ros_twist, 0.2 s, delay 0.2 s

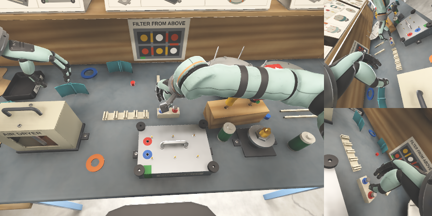R 469 -30 933, -1 0 -100, 89 47 -1, 26, tips 13 20 105, 20 59 105, 5 59 105. L 461 259 1051, 0 0 -100, -45 89 0, 40, tips 13 -13 104, 20 -65 105, 5 -66 106. Base. Head -3 46. Camera 145 -3 1347, 59 -3 -81, -5 -100 1

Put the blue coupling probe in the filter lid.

right_twist: {linear: {x: 0.000, y: 0.003, z: -0.006}, angular: {x: -0.02, y: -0.01, z: 0.02}}
right_gripper: {position: 0.026}
right_thumb: {thumb_x: 0.000, thumb_y: 0.000, thumb_z: 0.000}
right_index: {index_x: 0.000, index_y: 0.000, index_z: 0.000}
right_middle: {middle_x: 0.000, middle_y: 0.000, middle_z: 0.000}
left_twist: {linear: {x: 0.000, y: 0.000, z: 0.000}, angular: {x: 0.00, y: 0.00, z: 0.00}}
left_gripper: {position: 0.040}
left_thumb: {thumb_x: 0.000, thumb_y: 0.000, thumb_z: 0.000}
left_index: {index_x: 0.000, index_y: 0.000, index_z: 0.000}
left_middle: {middle_x: 0.000, middle_y: 0.000, middle_z: 0.000}
cmd_vel: {linear: {x: 0.000, y: 0.000}, angular: {z: 0.00}}
head: {pan: 0.00, tilt: 0.00}
